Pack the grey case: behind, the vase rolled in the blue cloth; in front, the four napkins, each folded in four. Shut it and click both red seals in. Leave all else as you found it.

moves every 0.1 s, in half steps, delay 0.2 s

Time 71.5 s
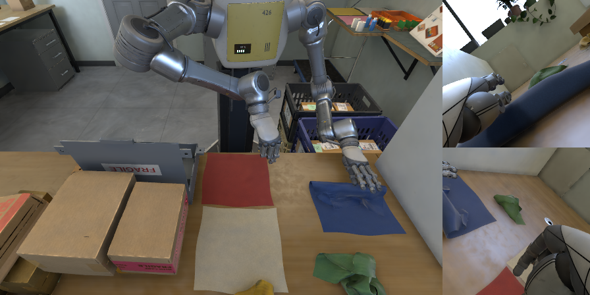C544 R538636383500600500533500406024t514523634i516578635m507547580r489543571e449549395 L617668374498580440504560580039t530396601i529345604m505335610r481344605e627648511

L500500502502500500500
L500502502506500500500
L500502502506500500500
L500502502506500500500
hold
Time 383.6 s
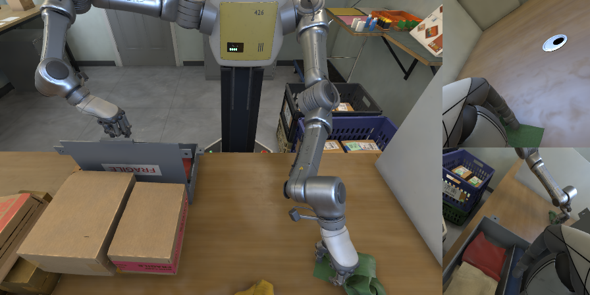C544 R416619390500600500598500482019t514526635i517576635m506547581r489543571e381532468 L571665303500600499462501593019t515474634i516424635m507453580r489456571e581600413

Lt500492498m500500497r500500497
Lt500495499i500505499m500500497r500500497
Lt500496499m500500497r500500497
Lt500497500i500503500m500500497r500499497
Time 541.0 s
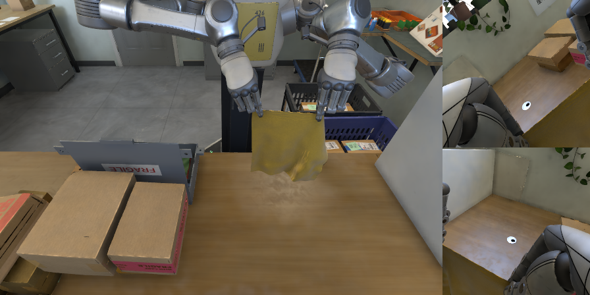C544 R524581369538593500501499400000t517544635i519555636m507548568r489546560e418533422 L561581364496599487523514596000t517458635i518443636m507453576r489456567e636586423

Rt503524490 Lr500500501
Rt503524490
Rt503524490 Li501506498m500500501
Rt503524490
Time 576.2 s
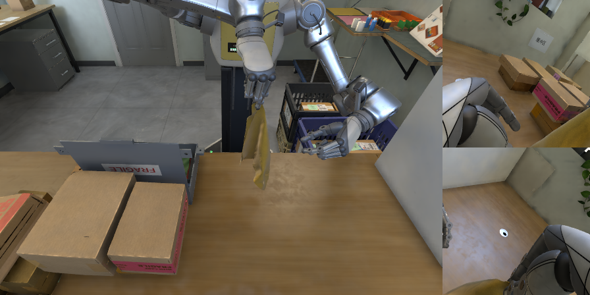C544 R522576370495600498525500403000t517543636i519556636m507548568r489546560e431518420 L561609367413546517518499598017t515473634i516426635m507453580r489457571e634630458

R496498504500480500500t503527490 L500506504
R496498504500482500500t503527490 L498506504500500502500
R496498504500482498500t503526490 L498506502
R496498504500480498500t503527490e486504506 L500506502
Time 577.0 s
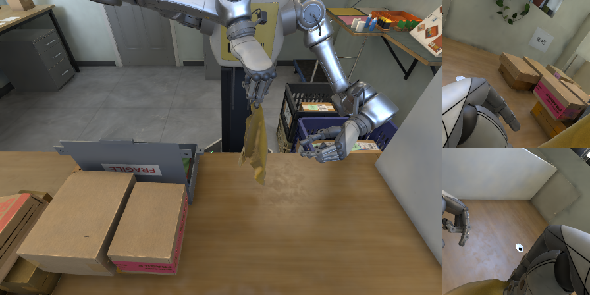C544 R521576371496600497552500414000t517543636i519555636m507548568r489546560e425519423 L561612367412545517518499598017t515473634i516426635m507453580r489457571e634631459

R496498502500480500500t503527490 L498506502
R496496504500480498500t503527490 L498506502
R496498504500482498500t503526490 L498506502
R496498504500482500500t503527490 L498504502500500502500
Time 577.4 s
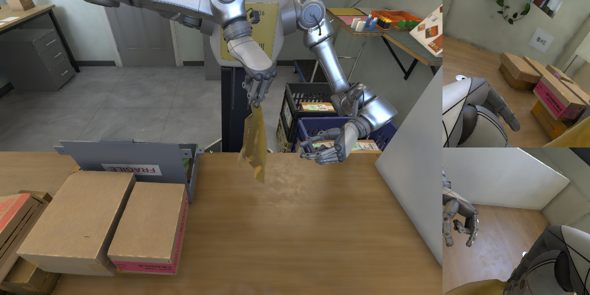C544 R521576371497600496565499424000t517543636i519555636m507548568r489546560e422521424 L561614367412544517518499598017t515473634i516426635m507453580r489457571e633632460

R496498502500480500500t503527490 L500506502
R498498504500480500500t503527490 L500506502
R498496504500482500500t503527490 L498506502
R496496504500482500500t503527490 L498506502
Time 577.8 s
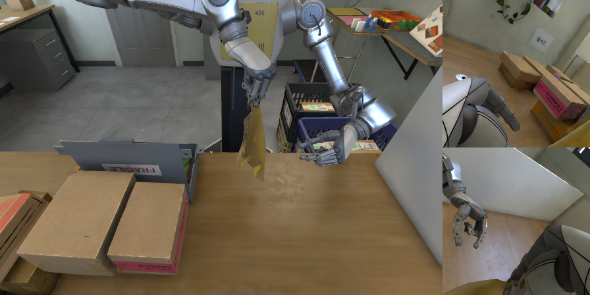C544 R520576371497600496574500433000t517543636i519555636m507548568r489546560e421522424 L561616367411543517518499598017t515473634i516426635m507453580r489457571e633633461

R496498504500482500500t503527490 L500506502500500502500
R498498502500482500500t503527490 L500506502
R498498502500480500500t503527490e498502500 L500506502
R498498504500480500500t503527490 L498504504
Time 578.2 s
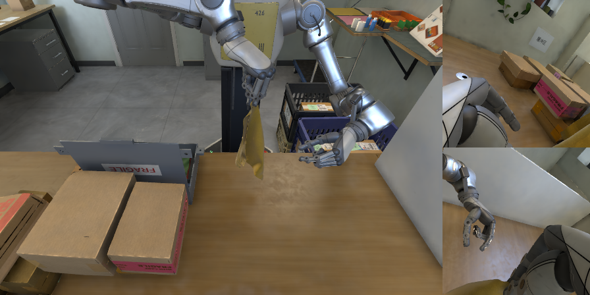C544 R520575371497600495584500445000t517543636i519555636m507548568r489546560e420523425 L561618367411542517518499598017t515473634i516426635m507453580r489457571e632634462

R496498504500482500500t503527490 L498504504
R496498504500482500500t503527490 L498506502500500502500
R496498504500480500500t503527490 L500506502t500499500
R498498504500480500500t503527490 L500506502
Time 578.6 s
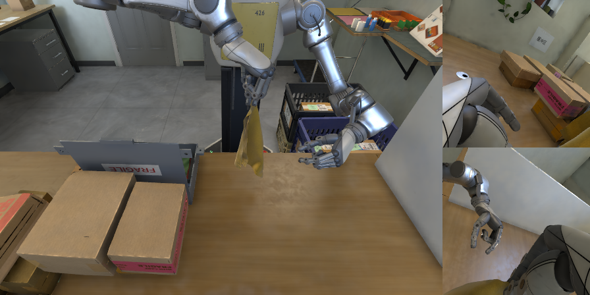C544 R520575371498600495590500456000t517543636i519555636m507548568r489546560e419523425 L560619367411542517518499598017t515473634i516426635m507453580r489457571e632634463

R498496504502482500500t503527490 L500506502
R498498504502482500500t503527490 L500506502
R498498502500482500500t503527490 L500506502500500502500e490506498
R496498502500482500500t503527490 L498506502
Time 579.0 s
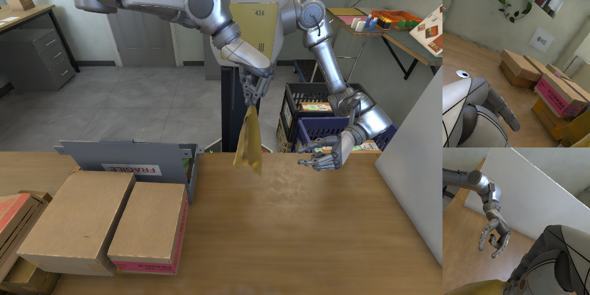C544 R519575372499600495595500469000t517543636i519555636m507548568r489546560e419525424 L561621367411541517518499598017t515472634i516426635m507453580r489457571e632635463

R496496502500486498500t503527490 L498504502
R498498504500490500500t503527490 L500502502
R498498504500492500500t503527490
Rt503527490
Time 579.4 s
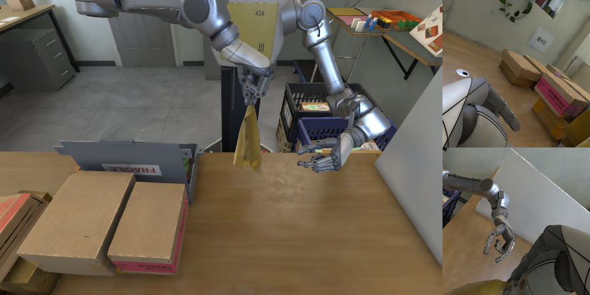C544 R519575372499600495598500480000t517543636i519555636m507548568r489546560e419527423 L561622367410541517518499598017t515472634i516426635m507453580r489457571e631636464

Rt503527490 L498498502
Rt503527490
Rt503527490
Rt503527490
Rt503527490
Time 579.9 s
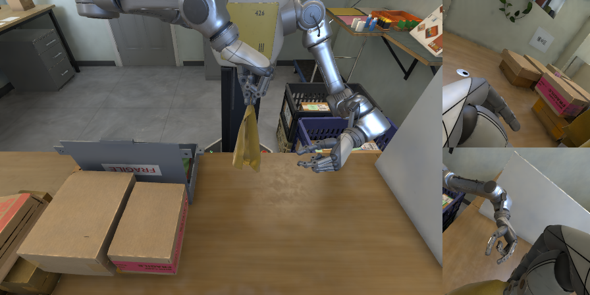C544 R519575372500600495598499482000t517543636i519555636m507548568r489546560e419528423 L560622367410541517518499598017t515472634i516426635m507453580r489457571e631636464

Rt503527490
Rt503527490
Rt503527490
Rt503527490
Rt503527490
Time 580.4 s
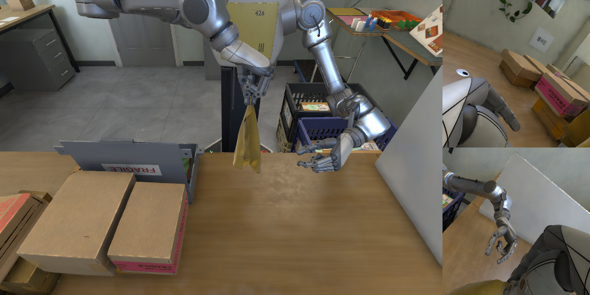C544 R519575372500600495598499482000t517543636i519555636m507548568r489546560e419528423 L560622367410541517518499598017t515472634i516426635m507453580r489457571e631636464

Rt503527490
Rt503527490
Rt503527490
Rt503527490
Rt503527490
Rt503527490
Rt503527490
Rt503527490
Rt503527490
Rt503527490
Rt503527490
Rt503527490
Rt503527490
Rt503527490
Rt503527490
Rt503527490
Rt503527490
Rt503527490
Rt503527490
Rt503527490
Rt503527490
Rt503527490
Rt503527490
Rt503527490
Rt503527490
Rt503527490
Rt503527490
Rt503527490
Rt503527490
Rt503527490
Rt503527490
Rt503527490
Rt503527490
Rt503527490
Rt503527490
R498498502500496500500t503527490
R498498502500494500500t503527490
R500498502500492500500t503527490
R500498504500488500500t503527490
R500498504500486500500t503527490
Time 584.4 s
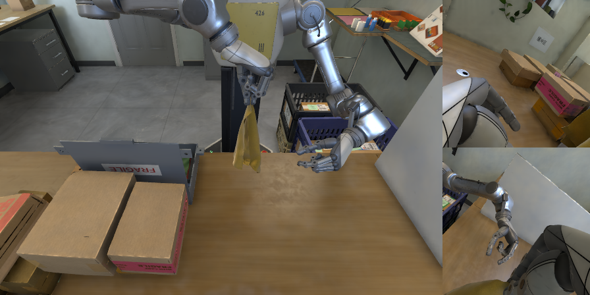C544 R519575372500600495599499486000t517543636i519555636m507548568r489546560e420529422 L560622367410541517518499598017t515472634i516426635m507453580r489457571e631636464

R500500502500486500500t503527490e510506492
R498500502500484500500t503527490
R498498502500484500500t503527490
R498498504500486500500t503527490
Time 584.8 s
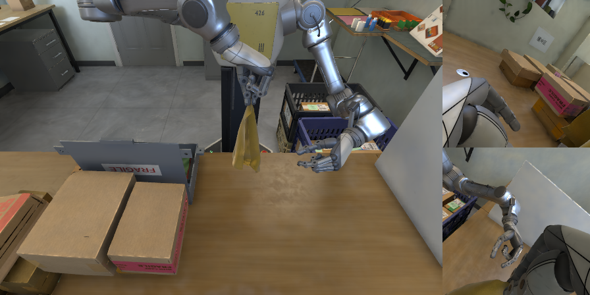C544 R519575372501600495600499497000t517543636i519555636m507548568r489546560e421530421 L561622367410541517518500598017t515472634i516426635m507453580r489457571e631636464

R498498502500486500500t503527490
R500498502500484500500t503527490
R500498502500484500500t503527490
R498498504500486500500t503527490
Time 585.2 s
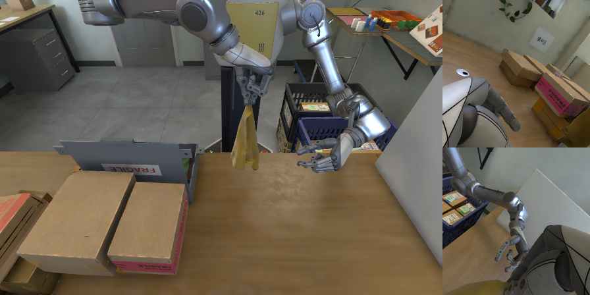C544 R519575372501600495600499508000t517543636i519555636m507548568r489546560e423532420 L560622367410541517518499598017t515472634i516426635m507453580r489457571e631636464

R498498504500486500500t503527490
R500498502500486500500t503527490
R500498502500486500500t503527490
R498498502500484500500t503527490
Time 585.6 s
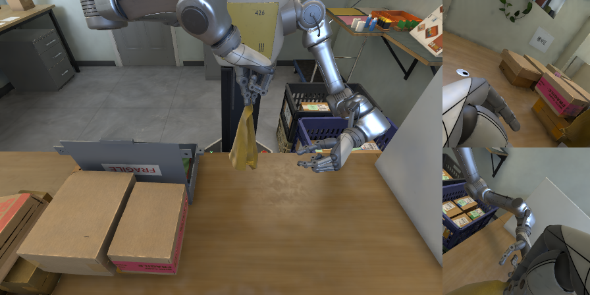C544 R519575372502600496598499519000t517543636i519555636m507548568r489546560e425534418 L560622367410541517518499598017t515472634i516426635m507453580r489457571e631636464

R498498504500484500500t503527490
R500498502498486500500t503527490
R500500502500486500500t503527490e518500492
R498500502500484502500t503527490
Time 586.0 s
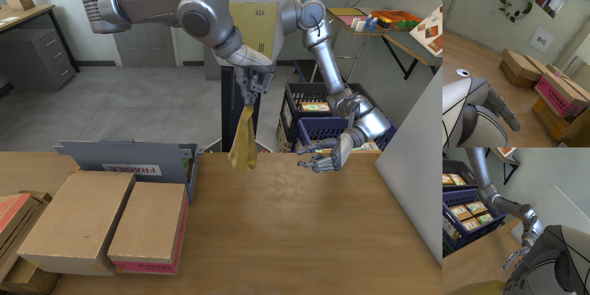C544 R519575372502600495595499530000t517543636i519555636m507548568r489546560e427535417 L560622367410541517518499598017t515472634i516426635m507453580r489457571e631636464

R498498502500484502500t503527490 L500498502
R498496502500486500500t503527490
R498498502500486500500t503527490
R498498502500486500500t503527490
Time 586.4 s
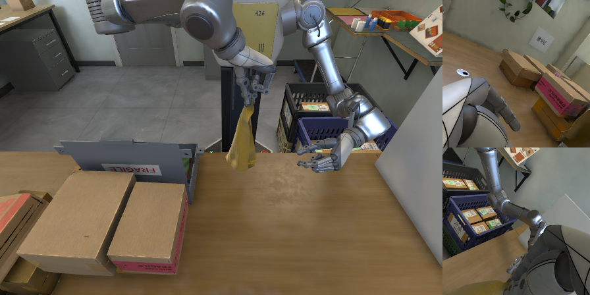C544 R519575372502600496591499540000t517543636i519555636m507548568r489546560e430536415 L561622367410541517518499598017t515472634i516426635m507453580r489457571e631636464

R500498504500484500500t503527490
R500498504500484500500t503527490
R498500502500486500500t503527490
R498500502500486500500t503527490
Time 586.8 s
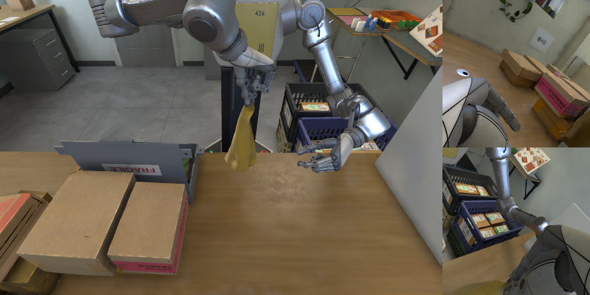C544 R519575372503600496586499551000t517543636i519555636m507548568r489546560e433537414 L561622367410541517518499598017t515472634i516426635m507453580r489457571e631636464

R498498502500484500500t503527490
R500498504500484500500t503527490
R498498504500486500500t503527490i503478490
R498498502498486500500t503527490
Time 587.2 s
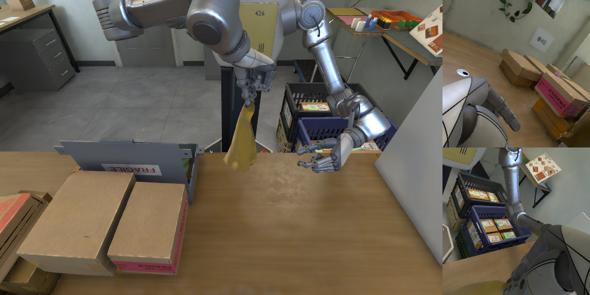C544 R519575372504600497580499560000t517543636i519555635m507548568r489546560e436538412 L561622367410541517518499598017t515472634i516426635m507453580r489457571e631636464

R498498502498486500500t503528490
R498498502500484502500t504528490
R498498502500484502500t503528490
R500498502500486500500t503528490
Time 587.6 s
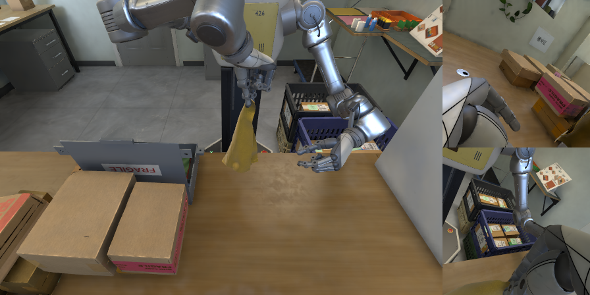C544 R519575372504600497573500569000t517543636i518555635m507548568r489546560e439539411 L561622367410541517518499598017t515472634i516426635m507453580r489457571e631636464

R500498504500486500500t503527490e518500496
R498498504500488500500t503527490
R498498504500490500500t503527490
R498498502500492500500t503527490
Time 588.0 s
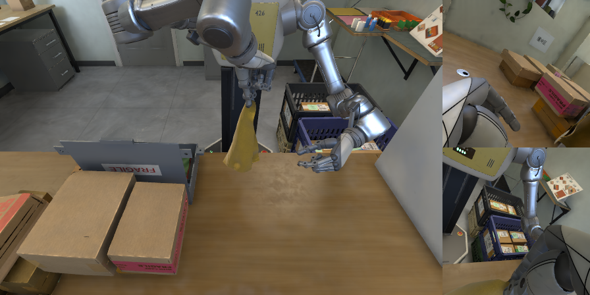C544 R519575372504600497565499576000t517543636i518555635m507548568r489546560e442539410 L561622367410541517518500598017t515472634i516426635m507453580r489457571e631636464

Rt503527490
R498498502500498500500t503527490
R498498504t503527490
Rt503527490
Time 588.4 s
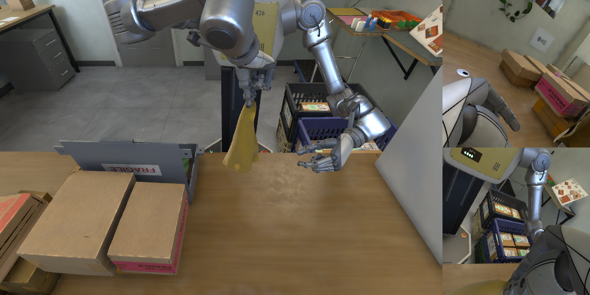C544 R519575372504600498562499578000t517543636i518555635m507548568r489546560e443539410 L561622367410541517518499598017t515472634i516426635m507453580r489457571e631636464

Rt503527490
Rt503527490
Rt503527490
Rt503527490
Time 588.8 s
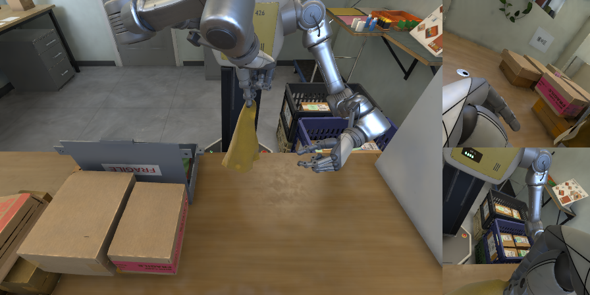C544 R519575372504600498562499578000t517543636i518555635m507548568r489546560e443539410 L561622367410541517518499598017t515472634i516426635m507453580r489457571e631636464

Rt503527490
Rt503527490
Rt503527490
Rt503527490
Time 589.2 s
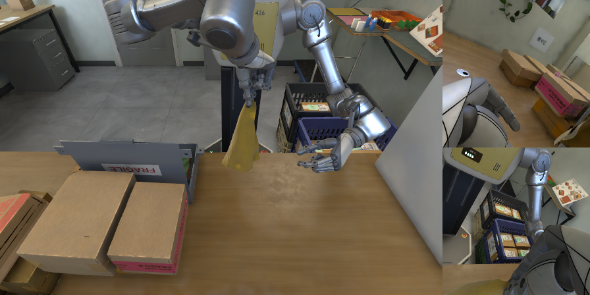C544 R519575372504600498562499578000t517543636i518555635m507548568r489546560e443539410 L561622367410541517518499598017t515472634i516426635m507453580r489457571e631636464

Rt503527490
Rt503527490
Rt503527490
Rt503527490
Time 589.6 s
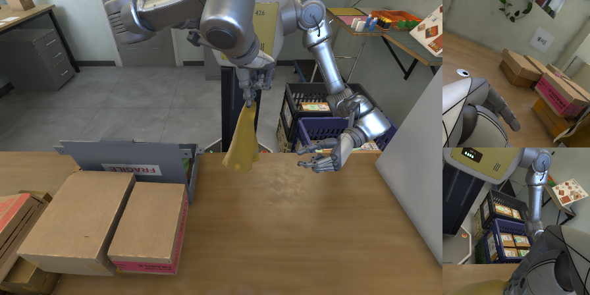C544 R519575372504600498562499578000t517543636i518555635m507548568r489546560e443539410 L561622367410541517518499598017t515472634i516426635m507453580r489457571e631636464

Rt503527490
Rt503527490
Rt503527490
Rt503527490
Rt503527490
Rt503527490
Rt503527490
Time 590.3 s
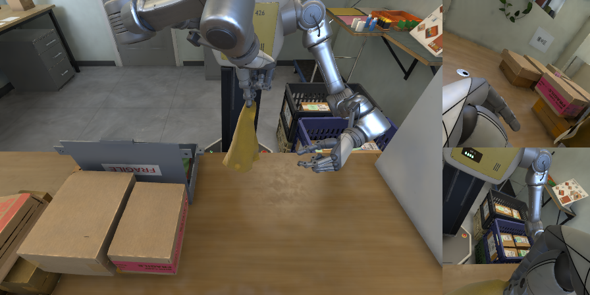C544 R519575372504600498562499578000t517543636i518555635m507548568r489546560e443539410 L561622367410541517518499598017t515472634i516426635m507453580r489457571e631636464

Rt503527490
Rt503527490
Rt503527490
Rt503527490
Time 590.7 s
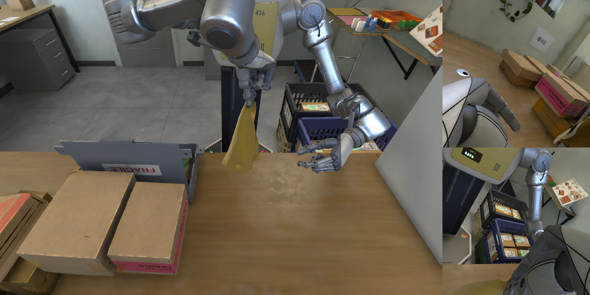C544 R519575372504600498562499578000t517543636i518555635m507548568r489546560e443539410 L561622367410541517518499598017t515472634i516426635m507453580r489457571e631636464

Rt503527490
Rt503527490
Rt503527490
Rt503527490
Rt503527490
Rt503527490
Rt503527490
Rt503527490
Rt503527490
Rt503527490
Rt503527490
Rt503527490
Rt503527490
Rt503527490
Rt503527490
Rt503527490
Rt503527490
Rt503527490
Rt503527490
Rt503527490 L496502504500500502500
Rt503527490 L492506504500500504500
Rt503527490 L486512506502500508500
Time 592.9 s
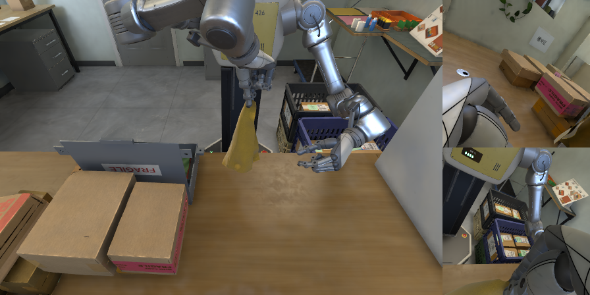C544 R519575372504600498562499578000t517543636i518555635m507548568r489546560e443539410 L560623367410540517518500598017t515472634i516426635m507453580r489457571e630636464

Rt503527490 L480518506502500512500
Rt503527490 L476522508502500514500
Rt503527490 L474526510502500516500
Rt503527490 L474528510504500518500
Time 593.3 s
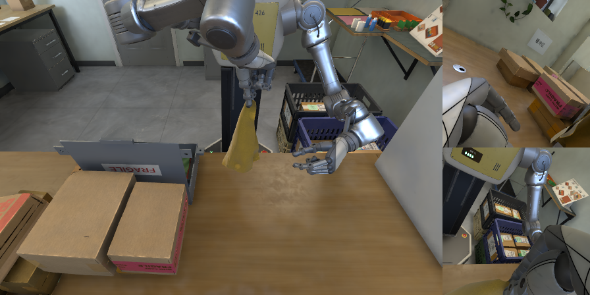C544 R519575372504600498562499578000t517543636i518555635m507548568r489546560e443539410 L557626368407533518518500598017t515472634i516426635m507453580r489457571e626639467

Rt503527490 L474528510504500518500
Rt503527490 L474526508502500516500
Rt503527490 L478524508502500514500
Rt503527490 L482518506502500510500
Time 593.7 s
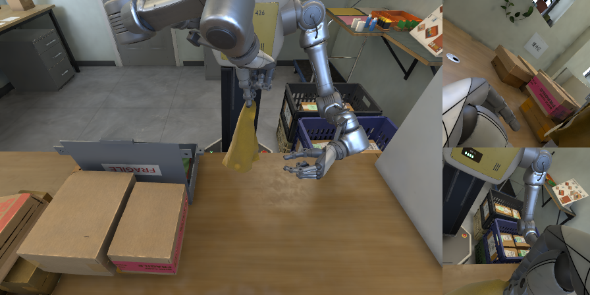C544 R519575372504600498562499578000t517543636i518555635m507548568r489546560e443539410 L551632370404520518519499598017t515472634i516426635m507453580r489457571e620644471

Rt503527490 L488510506500500506500
Rt503527490 L494504504500500504500
Rt503527490
Rt503527490 L498498502
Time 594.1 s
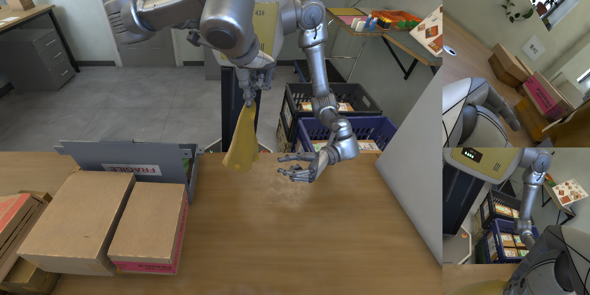C544 R519575372504600498562499578000t517543636i518555635m507548568r489546560e443539410 L548635371403514519519500598017t515472634i516426635m507453580r489457571e617646472

Rt503527490
Rt503527490 Li500501500
Rt503527490 L496496502
Rt503527490 L492492500500500498500t500499500
Rt503527490 L488488498500498496500i500501500
Rt503527490 L484484498500498496500t501498500
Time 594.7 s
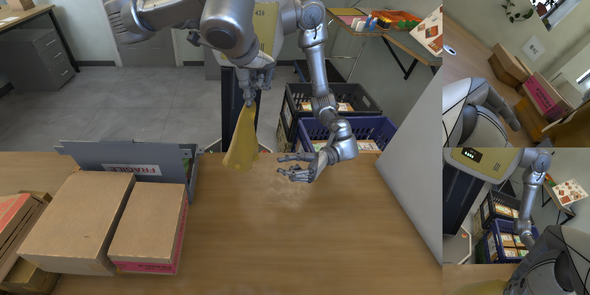C544 R519575372504600498562499578000t517543636i518555635m507548568r489546560e443539410 L548635371403514519519500598016t515472634i516427635m507453580r489457571e617646472

Rt503527490 L478480498498500494500t500498500i500501500
Rt503527490 L474476496498500494500t500493499i500506499m500500498r500500499
Rt503527490 L474474494498498494500t500499500i499502500m499500500r500500501
Rt503527490 L474476494498498494500t500498500i500501500m499500500r500500501
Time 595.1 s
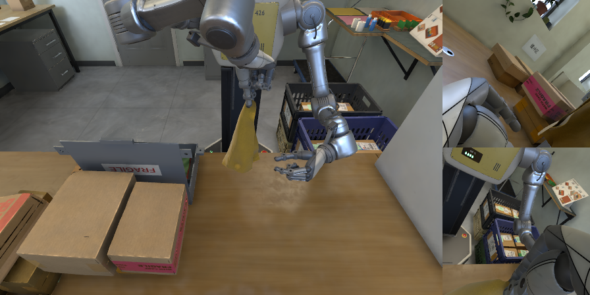C544 R519575372504600498562499578000t517543636i518555635m507548568r489546560e443539410 L544631370403518518518500598013t515470634i517428635m507453580r489457571e616645470

Rt503527490 L474476496498500494500t500494499i501505499m500500499r500500499
Rt503527490 L472476496500500494500t500499500i500502500m500500501r500500499
Rt503527490 L474478496500498494500t500499500i500501500m500500501
Rt503527490 L480480496498498494500t499502501i499497501m500500501r500500501
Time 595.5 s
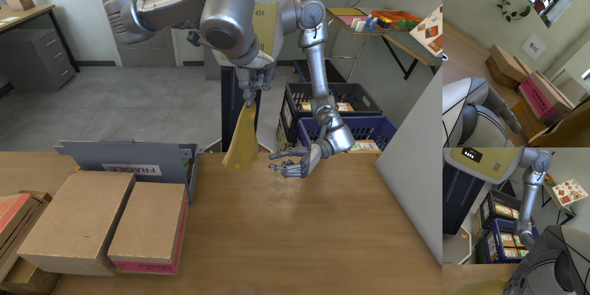C544 R519575372504600498562499578000t517543636i518555635m507548568r489546560e443539410 L539627368404522517518500598005t516464634i517432635m507453579r489457571e614644466

Rt503527490 L484484498t500501500i500499500
Rt503527490 L488488500500500498500t500501500i500501500
Rt503527490
Rt503527490 L498496502
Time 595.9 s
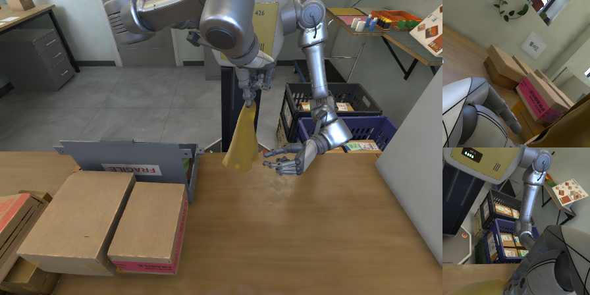C544 R519575372504600498562499578000t517543636i518555635m507548568r489546560e443539410 L535623367405525516517500599008t516466634i517431635m507453580r489457571e612644463

Rt503527490
Rt503527490
Rt503527490
Rt503527490 L498500502
Rt503527490 L496500502
Rt503527490 L492500502
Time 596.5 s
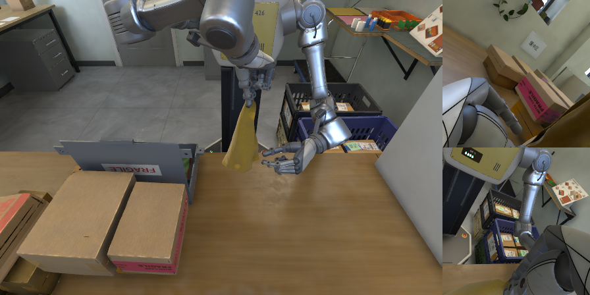C544 R519575372504600498562499578000t517543636i518555635m507548568r489546560e443539410 L534623367405525516517499599007t516466634i517432635m507453580r489457571e612644463

Rt503527490 L488500504
Rt503527490 L486502504
Rt503527490 L484502504
Rt503527490 L484502504
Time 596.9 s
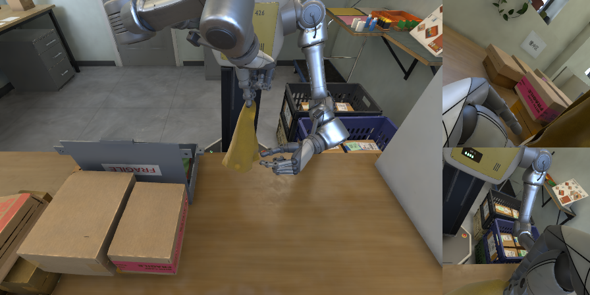C544 R519575372504600498562499578000t517543636i518555635m507548568r489546560e443539410 L532624367405525516517499599007t516466634i517432635m507453580r489457571e611644463

Rt503527490 L484502504
Rt503527490 L486502504
Rt503527490 L488502504
Rt503527490 L490500504
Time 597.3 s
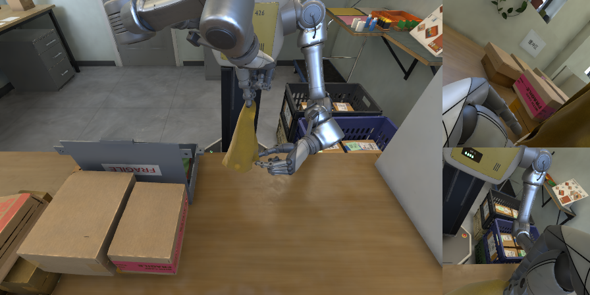C544 R519575372504600498562499578000t517543636i518555635m507548568r489546560e443539410 L529624368405525516517499599007t516466634i517432635m507453580r489457571e608645463

Rt503527490 L492500504
Rt503527490
Rt503527490
Rt503527490
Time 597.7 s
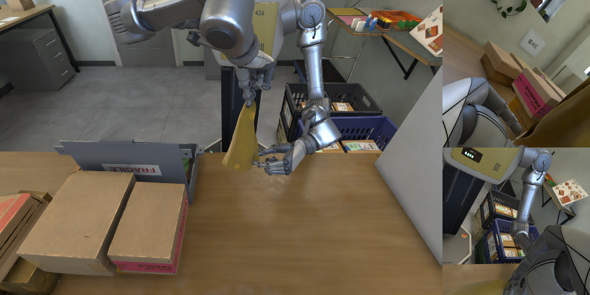C544 R519575372504600498562499578000t517543636i518555635m507548568r489546560e443539410 L527625368405525516517499599007t516466634i517432635m507453580r489457571e607645463

Rt503527490
Rt503527490 Lt500499500
Rt503527490 Lt500499500i500501500
Rt503527490 Lt500495499i500504499m500500499r500500499
Rt503527490 Lt500499500i499500500m500500501r500500501
Rt503527490 Lt500499500i500502500m500500501r500500501
Rt503527490 Lt500497499i500503499m500500499r500500499
Rt503527490 Lt500501500i500499500m500499500r500500499
Rt503527490 Lt500501500i500499500m500499500
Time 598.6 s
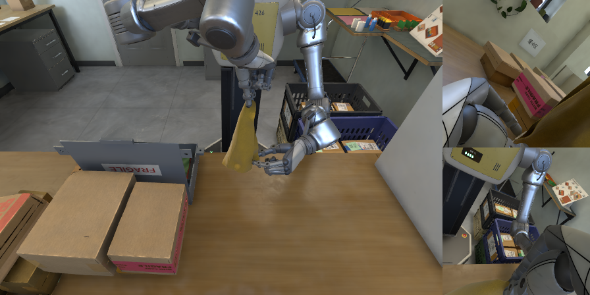C544 R519575372504600498562499578000t517543636i518555635m507548568r489546560e443539410 L527625368405525516517499599003t516463634i517435635m507453580r489457572e607645463

Rt503527490 Lt500496499i501504499m500500499r500500499
Rt503527490 Lt501489497i502511497m500500496r500500497
Rt503527490 Lt501488496i502512496r500500497
Rt503527490 Lt499505502i499494502m500500502r500500502
Rt503527490 Lt499506502i499494502
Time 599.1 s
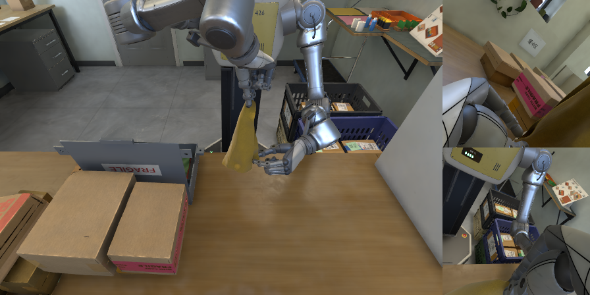C544 R519575372504600498562499578000t517543636i518555635m507548568r489546560e443539410 L527625368405525516517499599000t518457632i518442633m507452577r489457569e607645463

Rt503527490 Lt499499500i499500500m500500501r500500501
Rt503527490 Lt500501501i499498501m500500501r500500501
Rt503527490 L498496502t500498501i500501501
Rt503527490 Lt500498501i500501501
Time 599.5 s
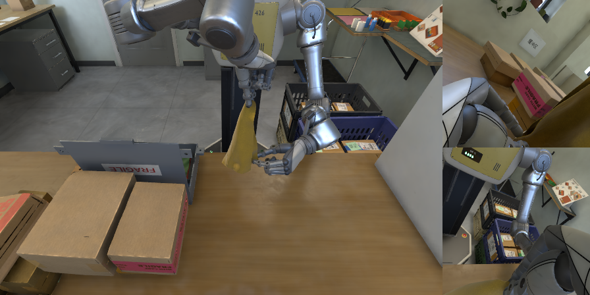C544 R519575372504600498562499578000t517543636i518555635m507548568r489546560e443539410 L527625368405525516517499599000t517459633i517438634m507453579r489457571e607645463

Rt503527490 Lt501496500i501504500
Rt503527490 Lt501495500i501505500
Rt503527490 Lt501496500
Rt503527490 Lt501496500i500505500
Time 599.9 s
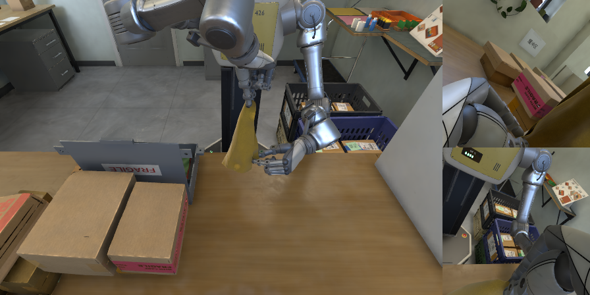C544 R519575372504600498562499578000t517543636i518555635m507548568r489546560e443539410 L527625368405525516517499599000t517456635i518440636m507453580r489457572e607645463

Rt503527490 Lt501494500i500506499
Rt503527490 Li501507498
Rt503527490 Lt501494498
Rt503527490 Lt501489496i502512496m500500498r500500498
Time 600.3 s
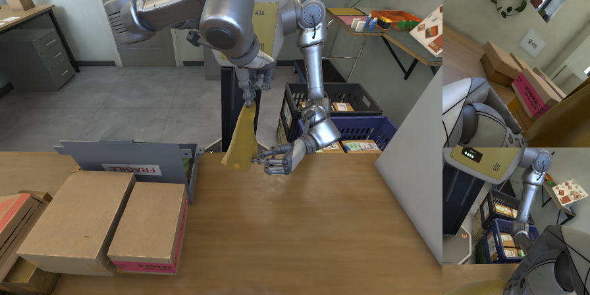C544 R519575372504600498562499578000t517543636i518555635m507548568r489546560e443539410 L527625368405525516517499599000t517456636i517441636m507453580r489457572e607645463

Rt503527490 Lt502483494i503517494m500500496r500500497
Rt503527490 Lt502481493i503519493r500500497
Rt503527490 Lt502481493m500500497r500500497
Rt503527490 Lt502481493m500500497r500500497
